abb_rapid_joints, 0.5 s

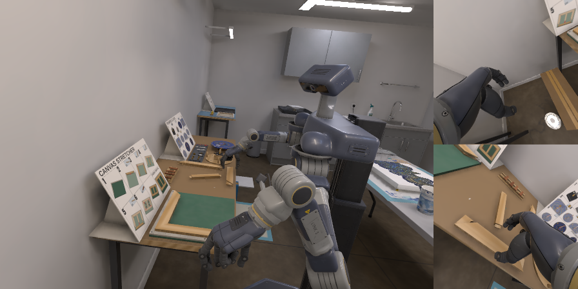R joints 92 74 -96 112 70 -53 5, 428 -323 72, 0 0 -100, 96 30 0, 65, tips 15 6 124, 24 87 126, 6 87 125, -10 40 66, -21 39 60. L joints 102 55 -33 106 60 -109 -8, 270 553 212, 1 0 -100, -92 -39 -1, 58, tips 15 -10 125, 23 -83 125, 7 -83 125, -10 -40 66, -22 -39 59. Torso joints 580. Base. Camera 216 971 626, 22 -93 -31, -96 -26 9
T_ROB_R: MoveAbsJ [91.9,74.1,-96.1,112.3,70.1,-53.4,4.9], vmax, fine, tool0;
T_ROB_R: g_MoveTo 65.2;
T_ROB_R: Set_thumb [14.8,6.5,124.4];
T_ROB_R: Set_index [23.5,86.8,125.6];
T_ROB_R: Set_middle [6.4,86.6,125.1];
T_ROB_R: Set_ring [-9.8,40.2,65.9];
T_ROB_R: Set_little [-21.4,39.1,59.8];
T_ROB_L: MoveAbsJ [102.3,55.1,-32.5,106.0,60.1,-108.6,-8.1], vmax, fine, tool0;
T_ROB_L: g_MoveTo 58.0;
T_ROB_L: Set_thumb [15.3,-10.1,124.6];
T_ROB_L: Set_index [23.2,-82.9,125.5];
T_ROB_L: Set_middle [6.6,-83.2,125.4];
T_ROB_L: Set_ring [-9.9,-40.1,66.1];
T_ROB_L: Set_little [-21.5,-38.8,59.5];
Set_torso [580.0];
Set_base [0.0,0.0,0.0];

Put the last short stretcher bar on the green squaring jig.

T_ROB_R: MoveAbsJ [93.4,70.6,-99.5,112.0,61.3,-52.5,11.7], vmax, fine, tool0;
T_ROB_R: Set_thumb [15.0,5.9,124.6];
T_ROB_R: Set_index [23.5,86.2,125.5];
T_ROB_R: Set_middle [6.3,86.4,125.0];
T_ROB_R: Set_ring [-9.8,40.3,66.0];
T_ROB_R: Set_little [-21.2,39.1,59.8];
T_ROB_L: g_MoveTo 58.5;
T_ROB_L: Set_thumb [15.2,-10.3,124.6];
T_ROB_L: Set_index [23.2,-83.1,125.5];
T_ROB_L: Set_middle [6.6,-83.4,125.4];
T_ROB_L: Set_ring [-9.9,-40.1,66.2];
T_ROB_L: Set_little [-21.3,-38.8,59.5];
Set_base [0.0,0.1,0.0];
